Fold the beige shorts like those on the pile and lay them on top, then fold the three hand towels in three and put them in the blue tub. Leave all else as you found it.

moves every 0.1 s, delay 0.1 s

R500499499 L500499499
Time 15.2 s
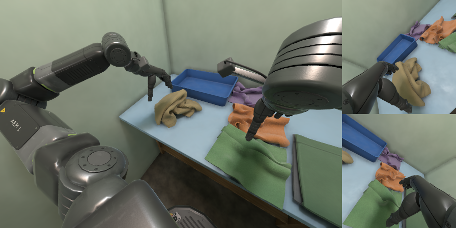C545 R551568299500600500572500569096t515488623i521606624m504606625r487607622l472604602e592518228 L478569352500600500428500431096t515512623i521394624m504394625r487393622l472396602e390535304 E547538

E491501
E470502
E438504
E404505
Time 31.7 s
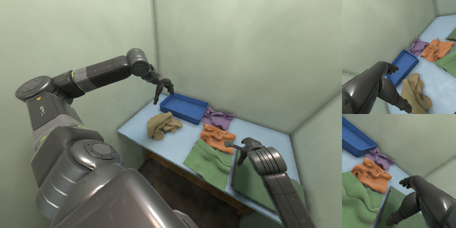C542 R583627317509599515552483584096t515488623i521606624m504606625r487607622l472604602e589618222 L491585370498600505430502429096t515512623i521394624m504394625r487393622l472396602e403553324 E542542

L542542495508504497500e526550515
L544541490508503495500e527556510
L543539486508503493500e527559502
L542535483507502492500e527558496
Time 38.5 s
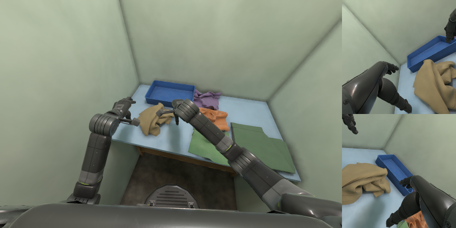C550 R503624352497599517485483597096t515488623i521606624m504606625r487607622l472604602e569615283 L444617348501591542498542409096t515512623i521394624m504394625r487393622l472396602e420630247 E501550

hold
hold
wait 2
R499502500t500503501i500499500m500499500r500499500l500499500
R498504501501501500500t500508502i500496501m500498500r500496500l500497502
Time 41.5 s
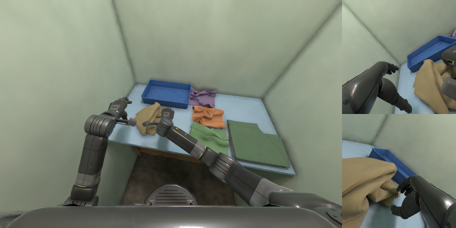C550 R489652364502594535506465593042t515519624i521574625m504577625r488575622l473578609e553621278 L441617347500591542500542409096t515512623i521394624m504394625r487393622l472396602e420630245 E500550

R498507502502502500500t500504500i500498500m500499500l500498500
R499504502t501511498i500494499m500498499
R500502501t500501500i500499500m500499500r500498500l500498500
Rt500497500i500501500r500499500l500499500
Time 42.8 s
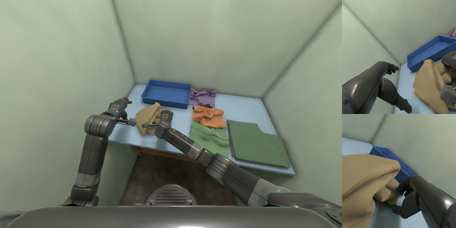C550 R488657366503593537508462592036t515521624i521572625m504573625r488572622l472575609e549621277 L441617347500591542500542409096t515512623i521394624m504394625r487393622l472396602e420630245 E500550

R501505500
R501506500
R501505500
R501506500
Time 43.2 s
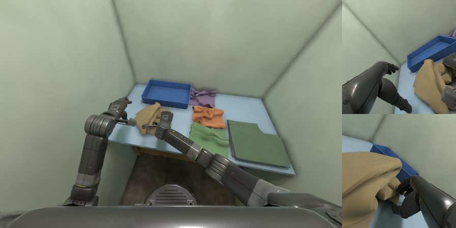C550 R489660366504593537509462592036t515521624i521572625m504573625r488572622l472575609e549621277 L441617347500591542500542409096t515512623i521394624m504394625r487393622l472396602e420630245 E500550

R501505500
R501506500
R501506499
R501499500i500500501
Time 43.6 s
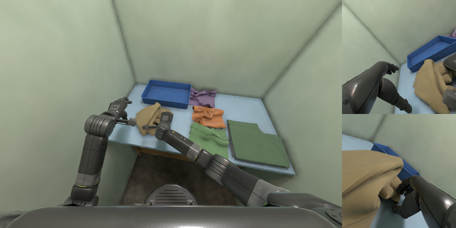C550 R488661366503593538508462592035t514522624i521572625m504573625r488572622l472575609e548621277 L441617347500591542500542409096t515512623i521394624m504394625r487393622l472396602e420630246 E500550

Rt501498501
hold
Ri501500500
hold
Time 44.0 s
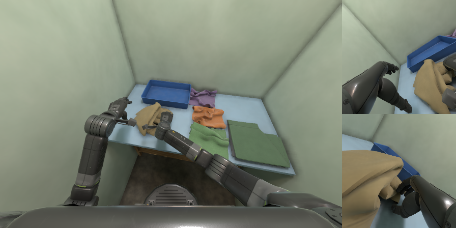C550 R488661366504593537509463592036t515522625i521572626m504573625r488572622l472575609e548621277 L441617347500591542500542409096t515512623i521394624m504394625r487393622l472396602e420630245 E500550

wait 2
R501500499
hold
Rt500499500i499500499
hold
Rt500498500
hold
Rm500499500
R502500500497501501500
R502501501494503501500t500499500l500499500
R502501502493504501500
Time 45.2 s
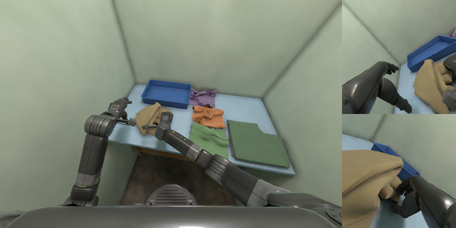C550 R489661366503593536509464593035t515522624i521572625m504572625r488572622l472575609e548621277 L441617347500591542500542409096t515512623i521394624m504394625r487393622l472396602e420630245 E500550

R501501502493504501500i500499501
R502501502492504501500t500503500i500500501m500499500r500495500l500495500
R502501501492504501500t500507499i500498500m500498500
R502500501493504502500t500500501i500499500m500499500r499500500l500501500
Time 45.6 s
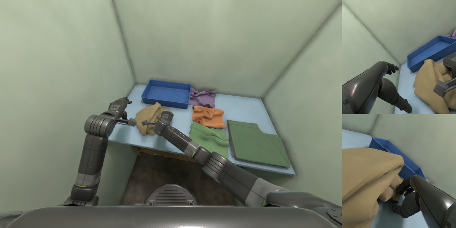C550 R489662366504596526515473595034t515523624i521572626m504572625r488572622l472573609e545620279 L441617347500591542500542409096t515512623i521394624m504394625r487393622l472396602e420630245 E500550

R502500501493504502500t500498500r500503500l500503500
R501500501493504502500r500503500l500503500
R501501501493504502500i501500500
R501501501495502501500t500499500
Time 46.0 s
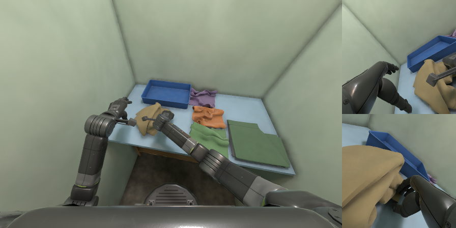C550 R489663366503599516520483596032t515524624i521571625m504571625r488571622l472573609e542618280 L441617347500591542500542409096t515512623i521394624m504394625r487393622l472396602e420630245 E500550

hold
Rm499500500
R501501500
hold
hold
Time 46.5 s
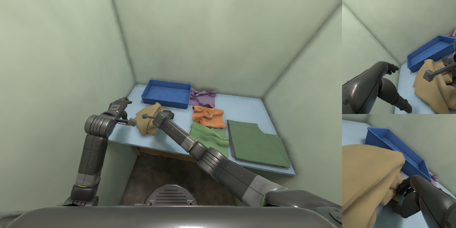C550 R489663366502599512522488597033t515523624i522570625m504571625r488571622l472573609e541617282 L442617347500591542500542409096t515512623i521394624m504394625r487393622l472396602e420630245 E500550

Rt500502500i499498500m500498500r500498500l500498500
Rt500503500m501499500r500494500l500494500
Rt501509498i499495499m501498499r500494500
Rt501515497i500493498m501496499r500495500l500495500
Rt501514497i500493498m500496499r500497500l500497500
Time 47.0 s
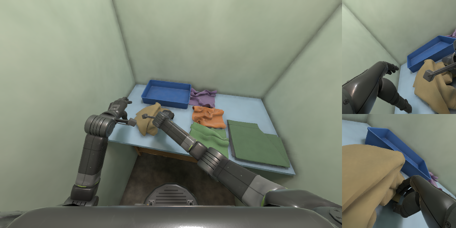C550 R489663366502599512522488597028t515526624i521568625m504570625r488567622l472569609e541617282 L441617347500591542500542409096t515512623i521394624m504394625r487393622l472396602e420630245 E500550

R501500499t501516495i500491498m500494499
R501500499t501512496i500492498m500495499r500497500l501497500
R501500499t501506498i500495499r500497500l501497500
R501501500t500498501i500499500m500498500r500496500l500496500
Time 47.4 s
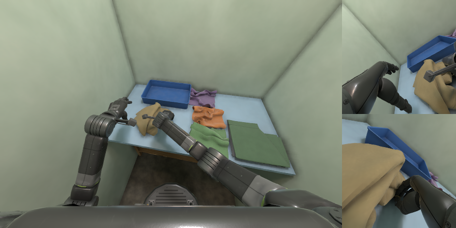C550 R489664366502599512522488597003t516543619i521558623m504564624r488564622l472566609e541617281 L441617347500591542500542409096t515512623i521394624m504394625r487393622l472396602e420630245 E500550

Rt499495503i500501501m500499501
R501501500t499493503i500502501m500500501r500498500l500498500
Rt499493503i500503502r500498500l500498500
Rm500500501r500498500l500498500
R501502499t500495502
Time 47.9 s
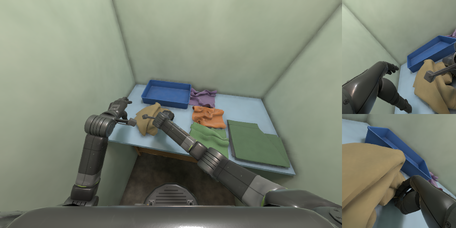C550 R489664367502599512522488597008t516538622i521559624m504562624r488559622l472561609e541617282 L441617347500591542500542409096t515512623i521394624m504394625r487393622l472396602e420630245 E500550

Rr500499500l500499500
R501502499t500495501r500501500l500501500
Rt499495502i500502501r500504500l500504500
Rt499494502m500499500
Rt499497502i501500501m500498500r500501500l500501500
R501502499t500500501i500499500m500499500r500496500l500496500
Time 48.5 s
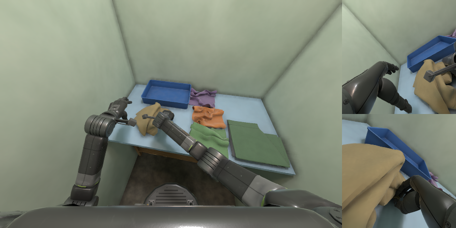C550 R489664367502599512522487597009t515537623i521560625m504562625r488561622l472563609e540617282 L441617347500591542500542409096t515512623i521394624m504394625r487393622l472396602e420630245 E500550

Rt501509497i500494498m500497499r500495500l500495500
Rt502515494i499491497m500494498r500495500l501495500
Rt502516494i500491497
Rt501516493i500491497m500494498
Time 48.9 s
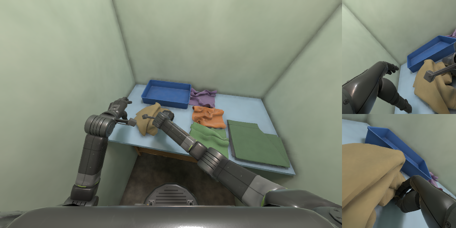C550 R489664367502599512522488597001t516542622i521556624m504559624r488556622l472558609e540617282 L441617347500591542500542409096t515512623i521394624m504394625r487393622l472396602e420630245 E500550

Rt502520491i500488496m500494498
Rt502523488i499486494m500492497r500499500l500499500
Rt503523488i499486494
Rt503524488i498485494m501491497r500498500l500498500
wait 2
Rt504524487i500484493r500499500l500499500
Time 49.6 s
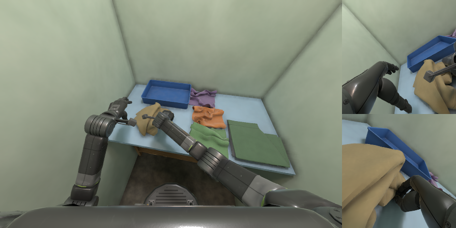C550 R489664367502599512522487597000t516545621i520556624m504557625r488553622l473555609e540617282 L442617347500591542500542409096t515512623i521394624m504394625r487393622l472396602e420630245 E500550

Ri501482493m500492497r500498500l500499500
hold
Rm500492497l500499500
Rt503524487l500499500
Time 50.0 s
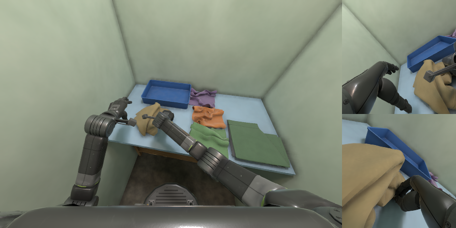C550 R489664367502599512522487597000t517545622i524555625m504555624r488551622l473554609e540617282 L441617347500591542500542409096t515512623i521394624m504394625r487393622l472396602e420630245 E500550

R501503499t502525487r500499500
Rm500492497l500499500
hold
Rl500499500
Rt503525487i495484493r500499500
hold
R502501499i497483492
R504498498499499500500
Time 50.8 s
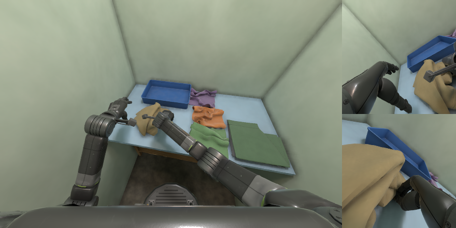C550 R489663367502599513522487597000t513547622i519556625m503555625r488550622l472552609e540617282 L441617347500591542500542409096t515512623i521394624m504394625r487393622l472396602e420630245 E500550

R505494497499498500500l500499500e512499504
R506489495499497500500i494485493m501491496e519497508
R508486495500495500500i492487494e523497509
R509486494500494500500e524498506
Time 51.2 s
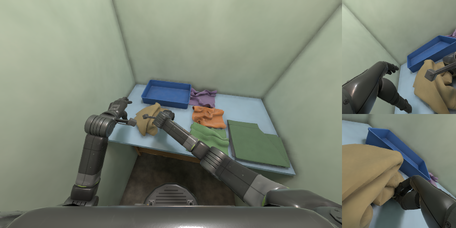C550 R490662365502599512520488597000t515549621i527551624m504556625r488550622l472552609e545617283 L442617347500591542500542409096t515512623i521394624m504394625r487393622l472396602e420630245 E500550

R511487494500493500500i495485493e523499503
R512488493500493500500e522500501
R513489493500493500500
R514490492500493500500
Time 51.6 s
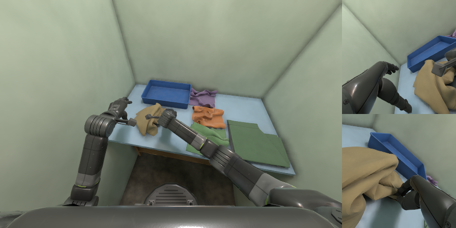C550 R494657363501599512511488599000t510550620i518554625m503558627r488550622l472551609e554616284 L441617347500591542500542409096t515512623i521394624m504394625r487393622l472396602e420630245 E500550

R515490493500492500500i502482492
R516491493499492500500t509521488
R517491493499491500500
R517492492500491501500m501487493
